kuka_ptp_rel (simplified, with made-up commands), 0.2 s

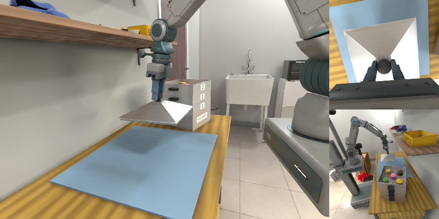R joints -10 24 -27 108 16 42 -10, 553 -107 251, 16 -4 -99, -27 -96 0, 33. Torso joints 537. Camera 401 543 382, 18 -95 -27, -98 -18 -4

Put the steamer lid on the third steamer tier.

PTP_REL {A1 4.08, A2 -1.37, A3 -1.23, A4 -2.70, A5 -0.45, A6 4.22, A7 -2.79}
GRIP(1.1)
